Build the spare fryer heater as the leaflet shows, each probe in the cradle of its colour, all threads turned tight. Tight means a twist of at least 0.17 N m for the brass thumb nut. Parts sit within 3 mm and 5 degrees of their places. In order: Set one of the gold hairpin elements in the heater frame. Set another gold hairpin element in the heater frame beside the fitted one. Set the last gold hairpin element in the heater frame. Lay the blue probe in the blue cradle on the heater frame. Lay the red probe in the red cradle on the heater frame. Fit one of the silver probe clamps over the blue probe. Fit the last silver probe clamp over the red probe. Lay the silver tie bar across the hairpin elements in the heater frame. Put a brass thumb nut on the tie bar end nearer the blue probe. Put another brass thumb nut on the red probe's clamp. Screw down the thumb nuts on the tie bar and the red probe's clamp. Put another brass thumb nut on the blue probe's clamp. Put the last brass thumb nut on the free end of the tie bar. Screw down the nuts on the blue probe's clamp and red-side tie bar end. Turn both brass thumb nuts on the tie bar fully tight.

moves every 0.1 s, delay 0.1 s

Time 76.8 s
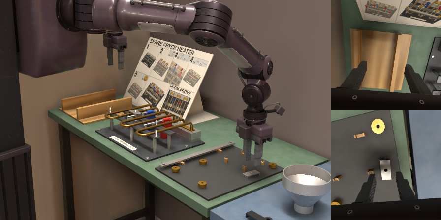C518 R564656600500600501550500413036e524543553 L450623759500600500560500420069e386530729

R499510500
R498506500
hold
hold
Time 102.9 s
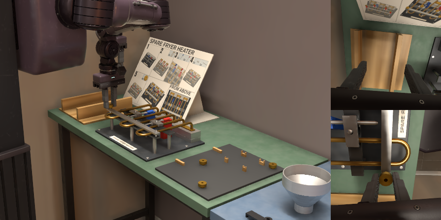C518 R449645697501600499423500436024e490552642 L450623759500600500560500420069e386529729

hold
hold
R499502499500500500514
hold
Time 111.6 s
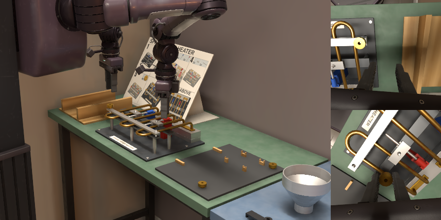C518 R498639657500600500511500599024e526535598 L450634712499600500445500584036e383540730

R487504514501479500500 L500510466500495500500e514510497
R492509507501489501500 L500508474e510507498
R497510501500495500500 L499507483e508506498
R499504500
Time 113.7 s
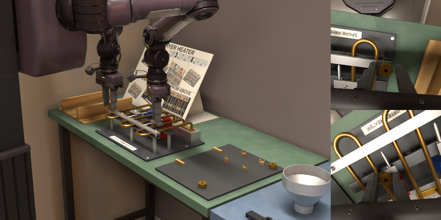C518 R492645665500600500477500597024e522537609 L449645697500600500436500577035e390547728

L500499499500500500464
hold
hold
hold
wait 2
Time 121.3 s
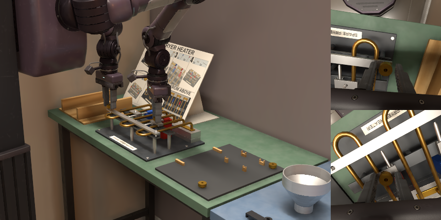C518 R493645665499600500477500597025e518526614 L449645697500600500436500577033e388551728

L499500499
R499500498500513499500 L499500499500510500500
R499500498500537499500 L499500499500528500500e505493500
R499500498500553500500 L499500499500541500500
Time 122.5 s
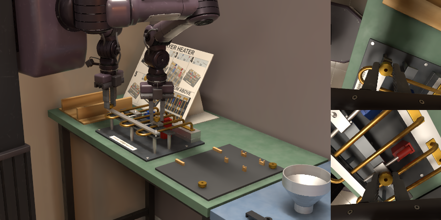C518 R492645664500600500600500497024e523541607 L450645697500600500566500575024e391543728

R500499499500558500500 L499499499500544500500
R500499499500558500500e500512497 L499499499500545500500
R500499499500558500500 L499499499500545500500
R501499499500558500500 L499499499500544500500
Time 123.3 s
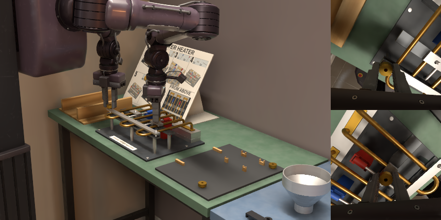C518 R492646665500600500475500403024e523550603 L450645697500600500587500450024e396534727

R501499498499558500500e499497503 L499499499500545500500e501500499
R500499498500558500500e499498503 L499499499500544500500
R500499498500558500500e499499502 L499499499500544500500e500503500
R500499498499558500500e499501502 L499499499500545500500
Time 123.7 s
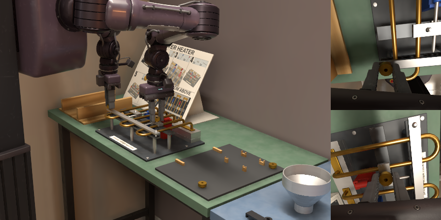C518 R492646665500600500409500459024e523550603 L450645697500600500535500406024e397532726

R500499498499558500500e499500502 L499499499500544500500e501501499
R500499498500544500500 L499499499500534500500e500506500
R500499498500520500500 L499499499500516500500
R500499498500505500500
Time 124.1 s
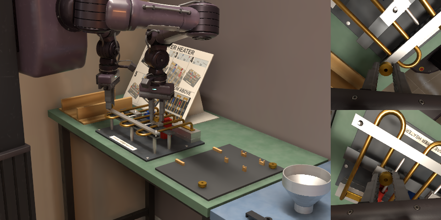C518 R492646665500600500407500538023e523550603 L450645697500600500474500403024e396533727

hold
hold
R500499498500499500510 L499499499500500500510
L499499499500500500509
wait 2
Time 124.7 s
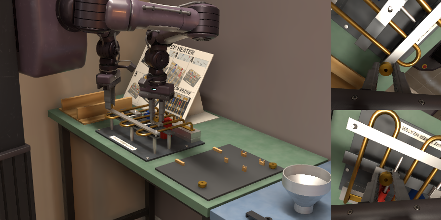C518 R492646665500600500409500542023e523551603 L450645697501600500470500404024e396533727

hold
hold
R499499500500487500500 L500500500500490500500
R499499500500463500500e499490506 L500500500500472500500
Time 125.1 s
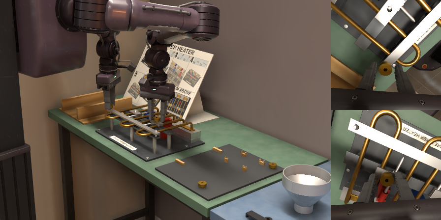C518 R493646664500600500408500539033e523551603 L450645697500600500473500404033e396533727

R499499499500447500500 L499499499500459500500
R498499499500442500500 L499499499500456500500
R499500499500442499500e498487508 L499500499500456500500
R499500500501442500500 L499500499500455500500
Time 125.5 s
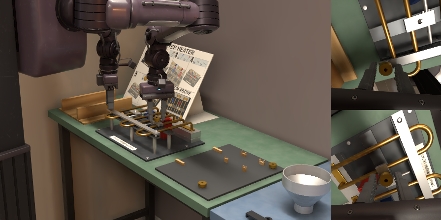C518 R493646664500600499408500462034e523546605 L450645697500600500533500405033e394537728

R499499500500442500500 L499499499500455500500
R499499499500442500500e497486508 L500499499500456500500
R499499499500442500500 L500500500500456500500
R499499500501442500500 L500500500501456500500
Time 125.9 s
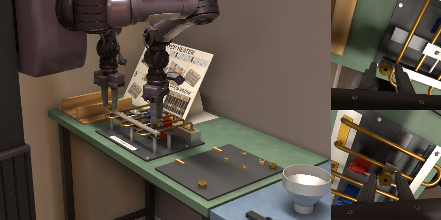C518 R493646665500600500473500404034e522540608 L450645697500600500585500448033e391542728

R499499500501442500500e496487507 L499500499501456500500
R499499499500442500500 L499499499500455500500e498507500
R499499499500442500500 L499499499500455500500
R499499499501442500500e493483509 L500499499500456500500
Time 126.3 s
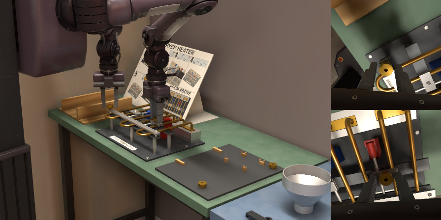C518 R492646665500600500558500419034e521533611 L450645698500600500599500515033e390546729

R500499499501442500500e496491505 L499500499500456500500
R500499499500442499500e498498503 L499499499500455500500e500506499
R500500499500443499500e499501502 L499500499500455500500e503498499
R499499499500442500500e500503501 L500499499500456500500
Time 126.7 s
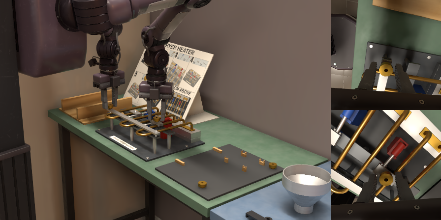C518 R492646665500600500600500495034e519529613 L449645697500600500567500574033e388550729

R500499499500442500500e499501502 L500499499500456500500
R500500499500442500500e500502501 L499500499500456500500e503498500
R499500499500442500500e501502499 L499499499500456500500
R499499499500443500500e499502502 L500499499500456500500
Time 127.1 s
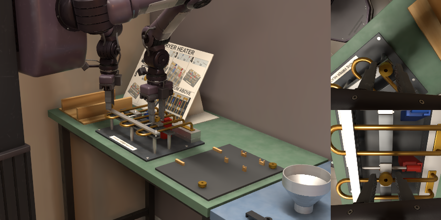C518 R492646665500600500558500582034e519529613 L450645698500600500497500600033e389549729

R499499499500442500500 L499500499500455500500
R499499499500442500500 L499499500500455500500e500505499
R500499499500455500500 L499499499500466500500
R499499499500479500500 L500499499500484500500
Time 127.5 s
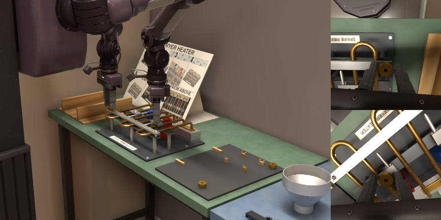C518 R492645665500600500486500599033e518526615 L450645698500600500442500581033e388551728

hold
R500500499
hold
hold
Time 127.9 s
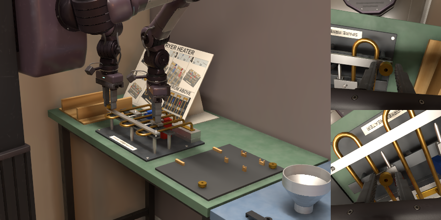C518 R492646664500600500476500597033e517525616 L450645697500600500436500577033e388552728

R499499500500500500467 L499499499500500500467
hold
hold
hold
hold
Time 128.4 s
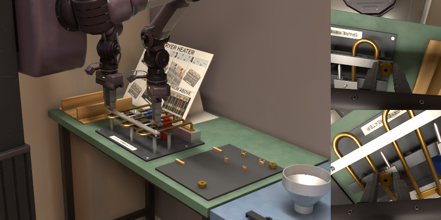C518 R492646665500600499476501597024e517525616 L450645697500600500436500577024e388552728

hold
R499499499500504500500 L500500499500504500500
R499499499500525500500 L500500499500519500500
R499499499500547500500 L500500499500536500500
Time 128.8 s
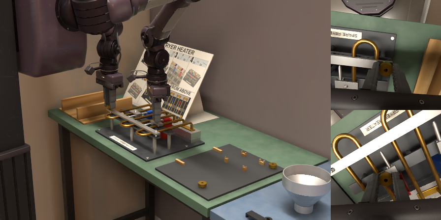C518 R492646665500600499484501599024e517525616 L450645697500600500441500581024e388552728

R499499499501556500500 L500500499500544500500
R499499499501558500500 L500500499500545500500e504490501
R499499499500558501500 L500499499500544499500
R499499499500558501500e504515494 L500499499500544499500
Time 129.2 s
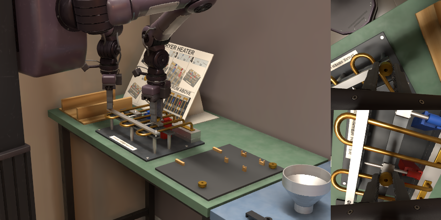C518 R492646665500600500564500577023e520532612 L450645697499600500503500600024e389549728

R499499499500558500500 L500499499500545500500
R499499499500558500500 L500499499500545500500
R499499499500558500500 L500499499500544500500e506491499
R499499499500558500500 L500499499500544500500
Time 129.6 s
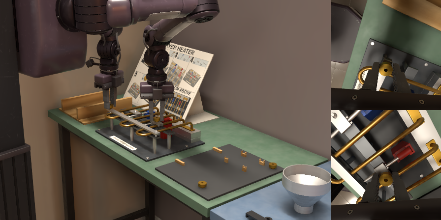C518 R492646665500600500600500497023e522539608 L450645697500600500566500575024e391545728

R499499499500558500500 L500499499500544500500
R499499499500558500500e501512496 L500499499500545500500e506489500
R499499499500558500500 L500499499500545500500
R499499499500558500500 L500499499500544500500
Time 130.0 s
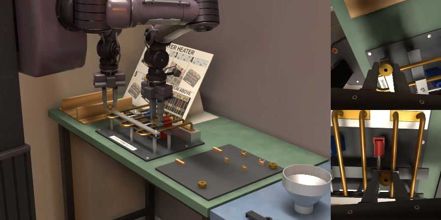C518 R493646665500600500560500420023e523545606 L450645697500600500599500516024e393541728

R499499499500558500500 L500499499500544500500e506491498
R499499499500558500500e499510499 L500499499499545500500
R499499499500558500500e499504501 L500499499499545500500
R499499499500557500500e500501500 L500499499500544500500
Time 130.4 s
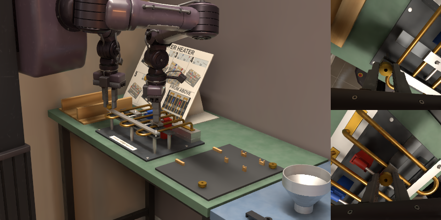C518 R493646665501600500476500403023e523550604 L450645697500600500587500450024e394536727

R499499499500558500500e500498501 L500499499500544499500
R499499499500558500500e500498502 L500499499500544499500e502497500
R499499499500558500500e500501500 L500499499500545500500
R499499499500558500500e500500501 L499499499500545500500e501501500
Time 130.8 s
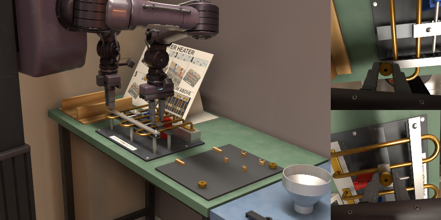C518 R492646664500600499405500469023e523550604 L450645697500600500527500404024e397532726

R499499499500558500500 L500499499500544499500e498504501
R499499500500554500500 L499499499500541499500
R499499500500533500500 L499499499500525500500
R499499499501511500500 L499499499500509500500
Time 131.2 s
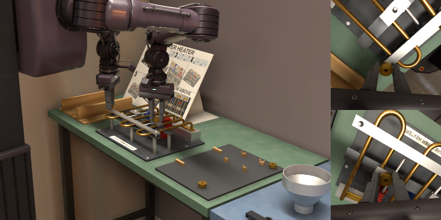C518 R492646664500600499407500538023e523552603 L450645697500600500474500404024e397532727

hold
R499499499500500500500
R499499499500500500510 L499499499500499500510
L499499499500499500509
L499499499500500500500
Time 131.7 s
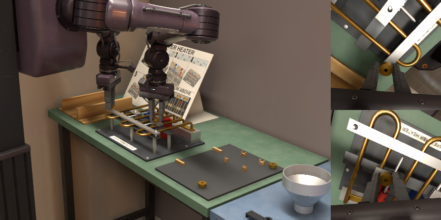C518 R492646664500600500409500542023e523553603 L450645697500600500471500404024e397532726

hold
hold
hold
R500499500500496500500 L500499500500497500500
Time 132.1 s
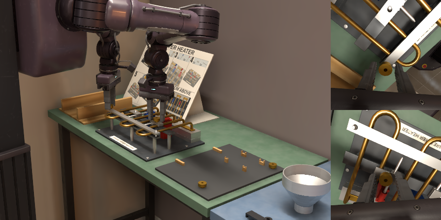C518 R492646664500600500409500542033e523553603 L450645697500600500470500404033e397532726

R500499500500475500500e500492504 L500499500500481500500
R499499499500453500500 L499500499500464500500
R499499499500444500500 L499500499500457500500
R500499499500442499500e499487507 L498500499500455500500
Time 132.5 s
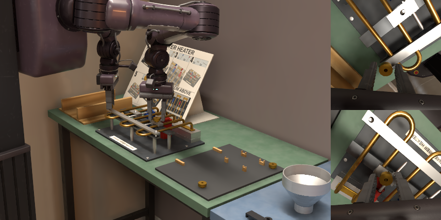C518 R492645665500600500400500505033e523550604 L450645697500600500499500400033e396534727

R499499500500442500500 L499499499500456500500
R499499500500442500500 L499499499500456500500
R499500499501443500500e498487506 L499499499500455500500e498508502
R500499499501443500500 L500499499501456500500
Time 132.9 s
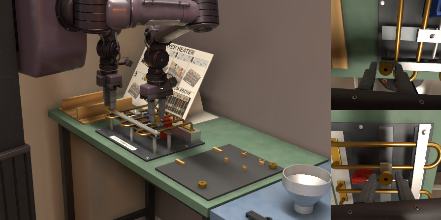C518 R492645665500600499434500425033e523545606 L450645697500600500563500422033e393539728

R500499499500442500500 L500500499501456500500
R499499499500442500500 L499500499500455500500
R499499500500442500500e497485507 L499499500500455500500
R499499499500442500500 L499499500500456500500
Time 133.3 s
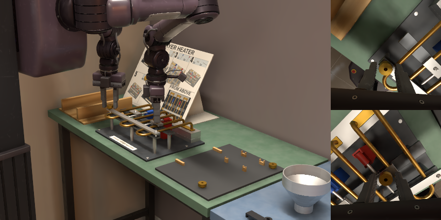C518 R492645665500600500517500401033e522539608 L450645697500600500598500480033e391544728

R499499499501442500500e495484509 L499500499500456500500e500507500
R499500499501442500500 L499500499500456500500
R500499499500442500500 L500499499500456500500
R500499499500443500500e496495506 L499499499500455500500
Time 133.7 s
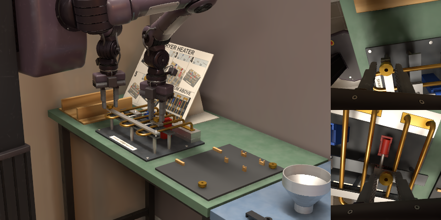C518 R492646665500600500588500452033e520531612 L450645697500600500588500547033e389547729

R499499500501443500500e500500500 L499499499500455500500
R499500499501442500500e500501501 L500500499500456500500e504498500
R500499499500442500500e499503502 L500499499500456501500
R500499499500442500500e499501502 L500498499500456500500
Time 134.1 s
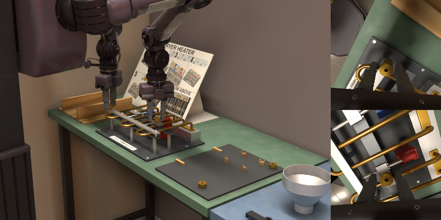C518 R492646665500600500593500538033e519529613 L449645697500600500538500592033e389549729

R499500499500442500500e499501501 L499500499500456500500e501499499
R499499499500442500500e501504500 L499500499500456500500e503496500
R499499499500442500500 L499499499500455500500
R500500499501447500500 L499500499500459500500
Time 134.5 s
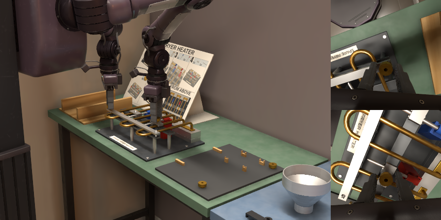C518 R492645665499600500528501596033e520530613 L450645697500600500471500596033e389549729

R500499499501467500500 L500499500500475500500
R499499499500489500500 L499499499500492500500
hold
hold
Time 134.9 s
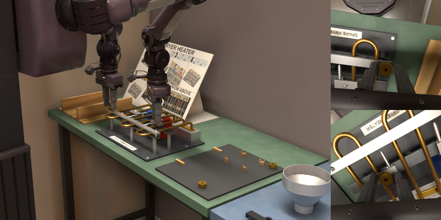C518 R492645665499600500477500597033e518527614 L449645697500600500436500577033e388551728

L500500499500500500500
hold
R500499499500500500467 L499499499500500500467
hold
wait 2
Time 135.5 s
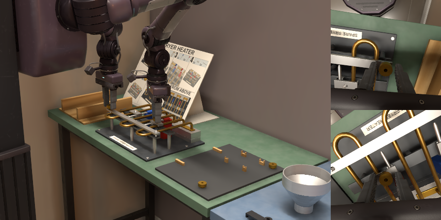C518 R492645665499600500477500597033e518527614 L449645697500600500436500577033e388551728

hold
hold
R499499499500514500500 L500499499500510500500
R499499499500537500500 L500499499500529500500e505493500
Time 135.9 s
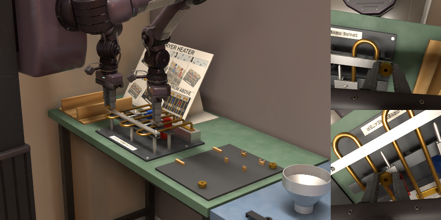C518 R492645665499600500477500597024e518527614 L449645697500600499436500577024e388551728

R499499499500553500500 L500499499500541500500
R499499499500557500500 L500499499500544500500
R499499499500558500500 L500499499500544500500e506489500
R499499499500558500500 L500499499500544499500
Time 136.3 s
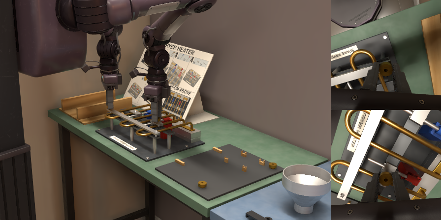C518 R492646665500600500546500589024e521533611 L449645697499600500486500599024e389548729

R499499499500558500500 L500499499500544499500
R499499499500558500500 L500499499500544500500
R499499499500558500500 L500499499500545500500e507489499
R499499499500558500500 L500499499500545500500
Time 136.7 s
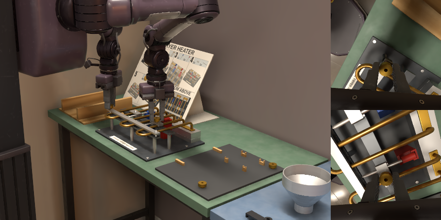C518 R492646665500600500598500519024e523540607 L449645698500600500551500586024e391544728

R499499499500558500500e501512496 L500499498500544500500
R499499499500557500500 L500499498500544499500
R499499499501557500500 L500499498500545499500
R499499499501558500500e500512497 L499499498500545500500
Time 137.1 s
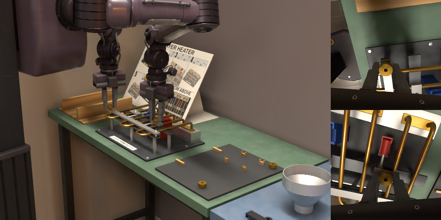C518 R493646665500600500576500435024e523546605 L450645698500600500594500533024e393539728

R499499499500558501500 L499499498500544500500
R499499499500558501500e499507499 L499499498500544500500e506489497
R499499499500558500500e499499503 L499499498500545500500
R499499499500558500500 L499499498500544500500
